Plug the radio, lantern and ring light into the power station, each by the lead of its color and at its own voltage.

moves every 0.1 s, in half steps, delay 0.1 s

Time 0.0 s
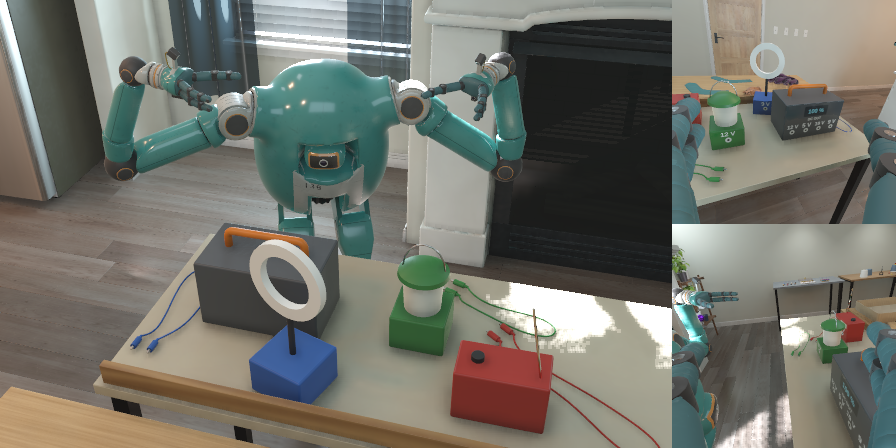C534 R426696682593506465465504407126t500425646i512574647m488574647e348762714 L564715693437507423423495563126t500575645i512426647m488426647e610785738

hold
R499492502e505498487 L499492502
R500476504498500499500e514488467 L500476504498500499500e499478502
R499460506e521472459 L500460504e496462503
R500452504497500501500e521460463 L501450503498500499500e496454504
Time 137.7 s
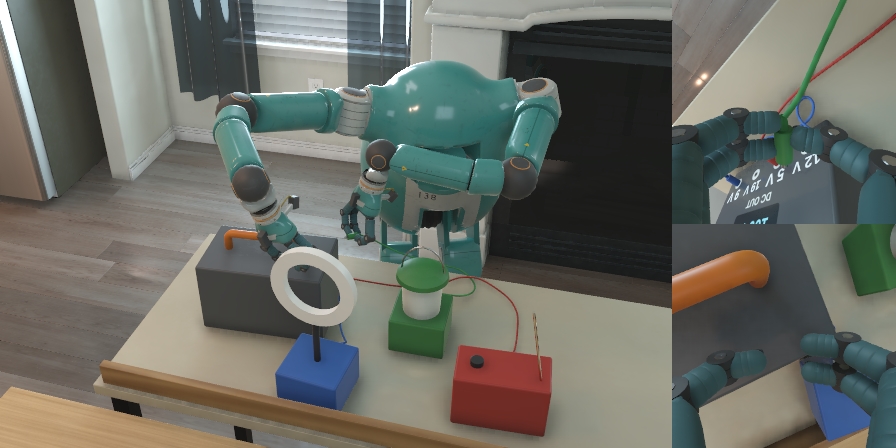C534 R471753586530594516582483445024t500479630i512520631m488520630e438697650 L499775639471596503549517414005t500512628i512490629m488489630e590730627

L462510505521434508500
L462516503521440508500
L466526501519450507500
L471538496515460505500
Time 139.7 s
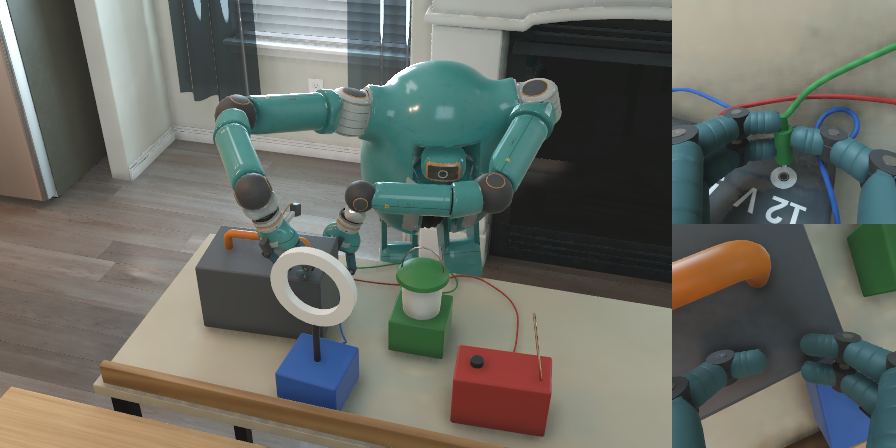C534 R472759587530594516582483445024t500479629i512520631m488520630e437699650 L483795631462592502589537473005t500512628i512490629m488489630e580743634

R500518500 L496498485
R501522498t500499502 L496498485
R501526498 L496498485
R501530498t500498504 L496498482
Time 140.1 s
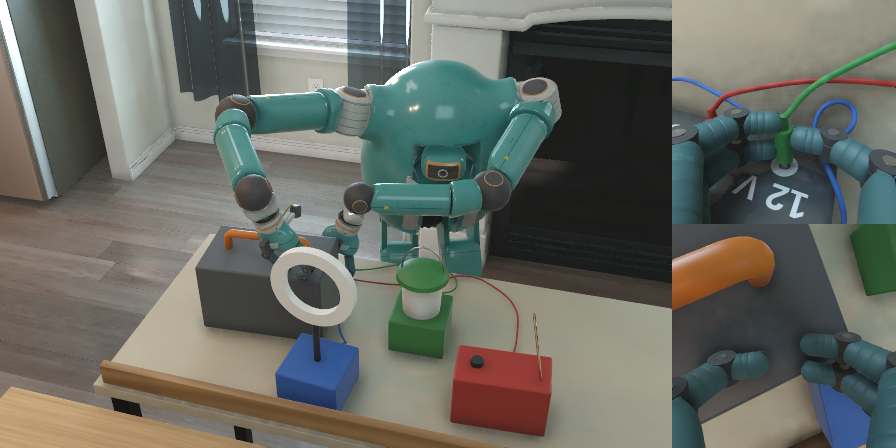C534 R472759587529594516582484445023t500480627i512520631m488520630e437699650 L482794628462592502589537473005t500512628i512490629m488489630e579742635

Rt500498505 L496498478
L495498475
Rt500497506 L495498475
Rt500497507m500499501 L497498476
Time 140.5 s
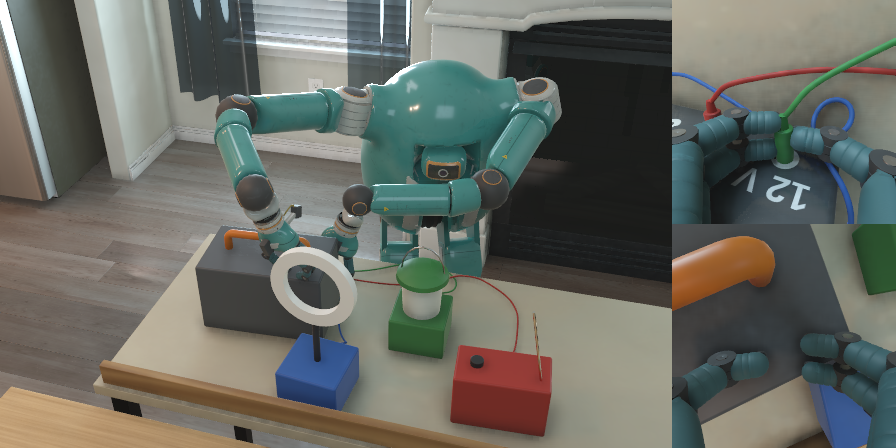C534 R472760587529595516582484445023t500480626i512520631m488521630e437699650 L481794627462593502589537473005t500512628i512490629m488489630e578742635

Rt500496508
R502530496m500499502 L497498476
Rt500495508
Rt500494508
Rt500494508 L496498478
L497498483
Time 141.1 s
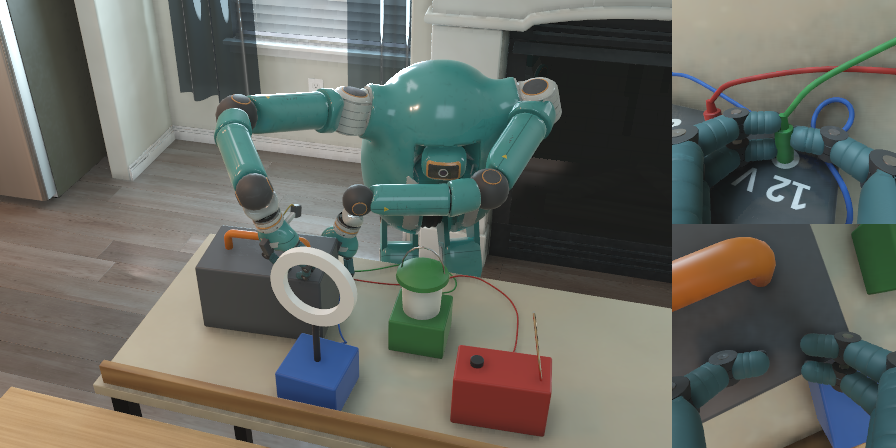C534 R472759587529595515582484445022t500481628i512520631m488520631e437699650 L481794627462592502589537473005t500512628i512490629m488489630e578742635

Rt500493509m500499500 L499498493
L501500498
Rt500492509 L501500503
L501500503
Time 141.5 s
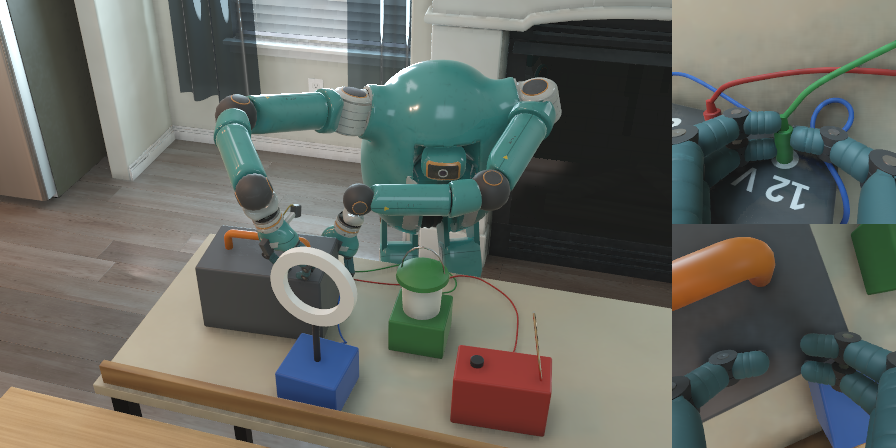C534 R472759587529594515582484445022t500481628i512520631m488520631e437699650 L482794627462592501589537474005t500512628i512491629m488489630e578742635

Rt500491510
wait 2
Rt500490510 Lt500484489i500512493m500515491
Rt500490509 Lt500494495i500504497m500506495
Rt500489509m500501500 Lt500505501i500493501m500495499
Lt500509502i500490501m500492500
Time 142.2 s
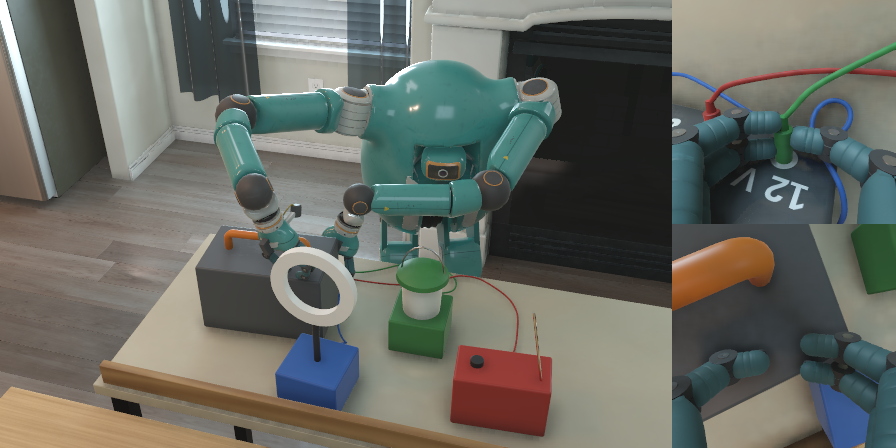C534 R472759587529595515582484445022t500481629i512520631m488519631e437699650 L482794627462592501589537473006t500512629i512490629m488488631e578742635

Lt500510502i500489501m500491500
Lt500508501i500493501
Rt500489508 Lt500503500m500497501
Lt500500499
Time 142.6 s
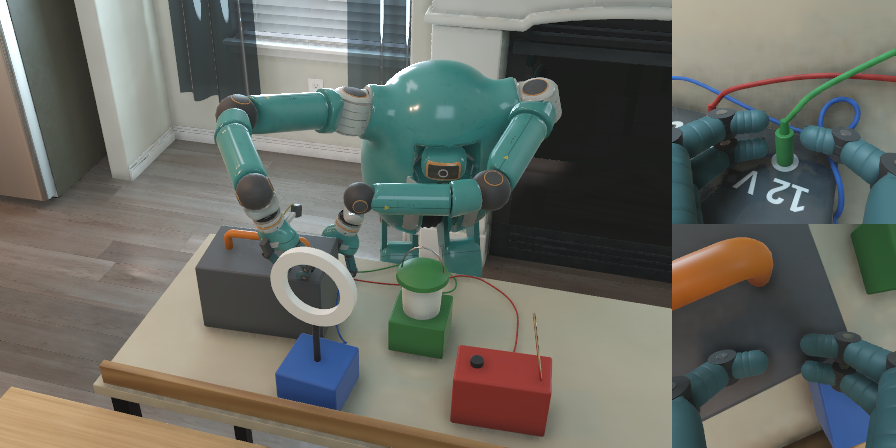C534 R472759587529595515582484445023t500480629i512520631m488520631e437699650 L482794628462592502589537473024t500522630i512480630m488480630e579742635

R501526498 L499494497m500501500
R501510498 L500482500t500499500
R500488500497500496500 L499466506
R499460502490500497500 L500452518
